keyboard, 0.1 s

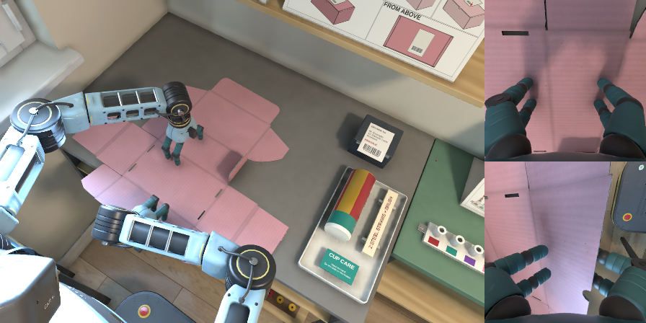R -188 926 311, 21 92 32, -52 38 -76, 41, tips 19 -29 113, 19 29 113, -19 29 113, -19 -28 112. L -127 924 555, 0 100 0, 56 0 83, 93, tips 19 54 131, 19 -54 131, -19 -54 131, -19 55 131. Base. Camera 940, 5 88 48, 100 -5 0

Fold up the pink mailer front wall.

R> d6 r12 w8 x1 L> x15
